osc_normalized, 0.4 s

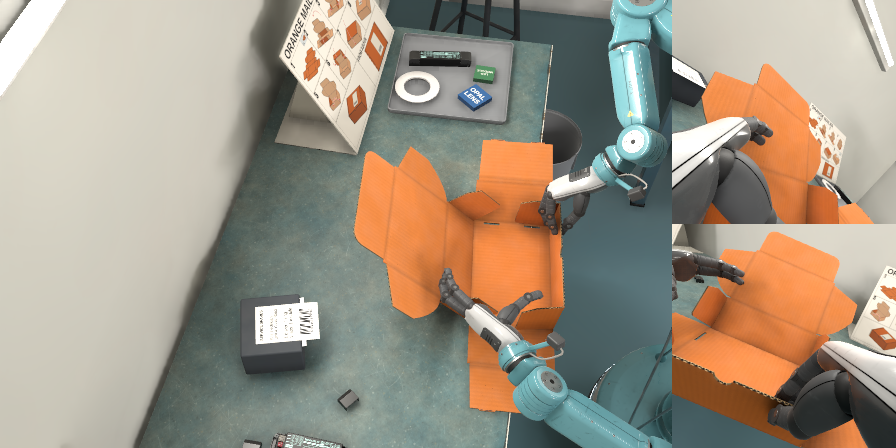R 427 -63 869, 3 34 -94, 100 -3 2, 0, tips 14 40 124, 19 51 124, 3 53 125. L 537 107 913, -1 -100 -7, -100 1 -8, 96, tips 15 34 108, 21 -128 108, 4 -129 110. Base. Camera 577 889 2114, 18 -57 -80, -97 -23 -5

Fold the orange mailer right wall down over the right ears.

[0.009, -0.002, 0.001, -0.001, -0.002, -0.113, 1.00, 0.000, 0.000, 0.000, 0.000, 0.000, 0.000, 0.000, 0.000, 0.000, 0.017, -0.051, -0.007, 0.000, 0.013, 0.014, -1.00, 0.000, 0.000, 0.000, 0.000, 0.000, 0.000, 0.000, 0.000, 0.000, 0.000, 0.000, 0.000]
